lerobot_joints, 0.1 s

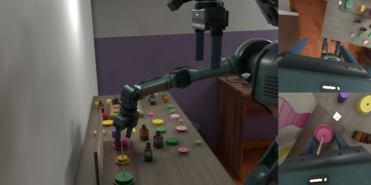R joints 72 26 -75 69 57 -88 -99, 604 -201 48, 20 -17 -97, -64 -77 1, 64. L joints 144 42 -108 91 -50 109 -131, 394 223 435, 0 0 -100, 0 -100 0, 110. Torso joints 366. Base. Camera 612 898 554, -7 -96 -27, -100 9 -4
{"right_j1.pos": 71.6, "right_j2.pos": 26.1, "right_j3.pos": -75.4, "right_j4.pos": 69.2, "right_j5.pos": 57.4, "right_j6.pos": -88.0, "right_j7.pos": -98.8, "right_grip.pos": 59, "left_j1.pos": 143.8, "left_j2.pos": 42.1, "left_j3.pos": -108.2, "left_j4.pos": 90.5, "left_j5.pos": -50.5, "left_j6.pos": 108.9, "left_j7.pos": -131.3, "left_grip.pos": 100, "t1.pos": 366.1, "forward.pos": 0.0, "left.pos": 0.0, "turn_left.pos": 0.0}

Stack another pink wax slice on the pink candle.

{"right_j1.pos": 72.0, "right_j2.pos": 26.2, "right_j3.pos": -75.2, "right_j4.pos": 69.6, "right_j5.pos": 57.6, "right_j6.pos": -88.5, "right_j7.pos": -98.7, "right_grip.pos": 59, "left_j1.pos": 143.8, "left_j2.pos": 42.1, "left_j3.pos": -108.2, "left_j4.pos": 90.6, "left_j5.pos": -50.5, "left_j6.pos": 108.9, "left_j7.pos": -131.2, "left_grip.pos": 100, "t1.pos": 366.2, "forward.pos": -0.1, "left.pos": -0.1, "turn_left.pos": 0.0}
